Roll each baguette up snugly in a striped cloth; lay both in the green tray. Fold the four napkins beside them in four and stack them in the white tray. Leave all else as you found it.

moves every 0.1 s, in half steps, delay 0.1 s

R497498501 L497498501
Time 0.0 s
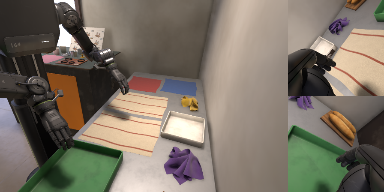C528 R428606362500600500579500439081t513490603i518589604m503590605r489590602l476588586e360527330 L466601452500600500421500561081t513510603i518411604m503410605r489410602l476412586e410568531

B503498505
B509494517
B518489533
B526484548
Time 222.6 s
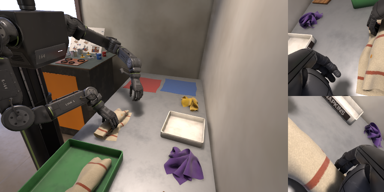C528 R459638422500600500597500474053t514499604i518566605m503562606r489558602l477571592e384591371 L486617462475597507452481586033t513484604i518438605m503438605r489438602l477436591e446557541

Rt498505502i500507502m500511501r500515502l500508498
Rt498493500i500520500m500522501r501522501l500515495
Rt499488498i500518498m500524499r501521500
Ri500514496r500517498l500508496
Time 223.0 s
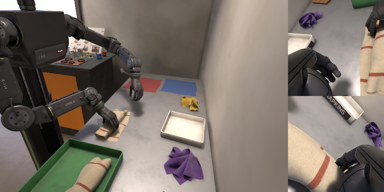C528 R459639422500600500597500474070t512497605i518580607m503579607r490576604l476583588e384591371 L486617462475597507452481586033t513484604i518438605m503438605r489438602l477436591e446557541

Ri500506498
Rr500506499
hold
hold
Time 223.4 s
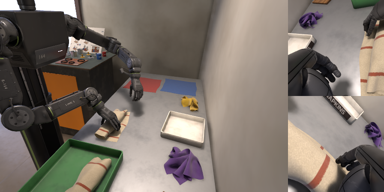C528 R459639422500600500597500474081t512489603i518587605m503589605r490590602l477587586e384591371 L486617462475597507452481586033t513484604i518438605m503438605r489438602l477436591e446557541

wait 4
R496498500
R496496500
hold
R496496500
hold
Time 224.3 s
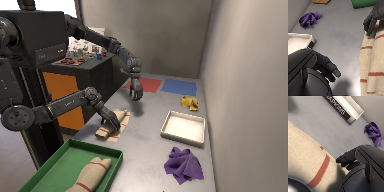C528 R458638422500600500597500474081t512489603i518588605m503589605r490591602l477587586e384591371 L486617462475597507452481586033t513484604i518438605m503438605r489438602l477436591e446557541

hold
R496498500
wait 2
R498498499
hold
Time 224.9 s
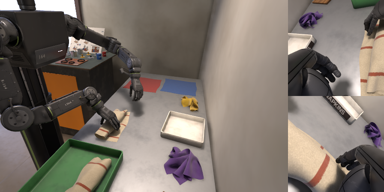C528 R458638422500600500597500474081t512489603i518588605m503589605r490591602l477587586e384592371 L486617462475597507452481586033t513484604i518438605m503438605r489438602l477436591e446557541

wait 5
Lt501503501i500499501m500499500r500498500l500499500
Lt508515501i500490501m501492501r500490501l503500501
R498500499 Lm501490501r501490501l502491499
Lt507519499i500490500m501490501r500490500l501491499
Lt507518497i501490500m500490501r499490500l498492499
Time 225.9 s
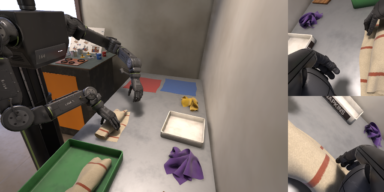C528 R458638422500600500597500474081t512489603i518588605m503589605r490591602l477587586e384591371 L486617462475597507452481586055t520497605i518429606m504430606r490428603l479431591e446557541

Lt508517495i501490499m500490500r499490499l497492498
Lt508515493i501490498m500490499r499490499l497492498
Lt508514492i501490497m500489499r499490498l497492497
Lt505511493i501490497m500490498r499490498l497492497
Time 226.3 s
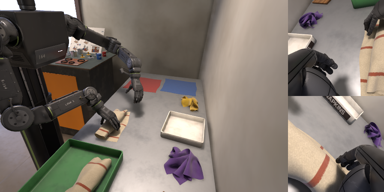C528 R458638422500600500597500474081t512489603i518588605m503589605r490591602l477587586e384591371 L486617462475597507452481586081t529518599i519417605m504417606r489416602l476420589e446557541

Lt504507496i501490497m500490498r499490497l498493496
Lt505503497i501490496m500490497r499490496l498494496
Lt505503497i501490496m500490497r499490496l499495497
Lt508504495i501491495m500490496r499490495l498493495
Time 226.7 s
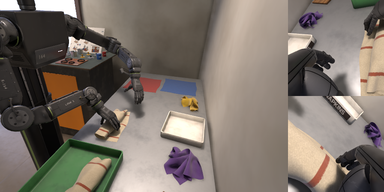C528 R458638422500600500597500474081t512489603i518588605m503589605r490591602l477587586e384591371 L486617462475597507452481586081t537525595i520403600m504404604r487403599l473411585e446557541

Lt508501496i501492495m500490496r499491495l498494495
Lt510500496i500494496m500490495r499491494l499495496
Lt508500497i501493495m500490495r499491494l498494495
Lt505500498i501494495m500491495r499492494l498494495
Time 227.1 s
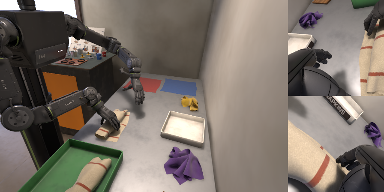C528 R458638422500600500597500474081t512489603i518588605m503589605r490591602l477587586e384591371 L486617462475597507452481586081t547526590i521393594m504391598r486390592l471404579e446557541

L497498498t507500497i501495496m500493496r500494495
Lt508501495i500494495m500495497r500495496l499498497
Lt509501494i500494495m500496498l499498497
Lt509502492m500496498r500497498l499498497
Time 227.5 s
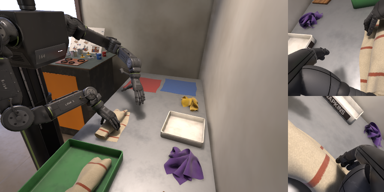C528 R458638422500600500597500474081t512489603i518588605m503589605r490591602l477587586e384591371 L486617462475597507452481586081t557522588i522385588m504382593r486382585l469399575e446557541

Lt509501493i500497497m500497498r500499499l499498497
Lt508500494i500497497m500497498
Lt506500495i500497497m500497498
Lt507502492i501497497m500497498
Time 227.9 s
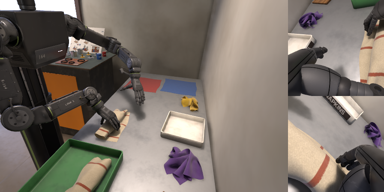C528 R458638422500600500597500474081t512489603i518588605m503589605r490591602l477587586e384591371 L486617462475597507452481586081t569519582i522381584m504377591r486380584l469399575e446557541

R498496499 Lt508502491m500497498
R498492499 Lt508500491i500499499m500497498
R498482499 Lt507501490i500501501m500497497
R497472498 Lt507501489
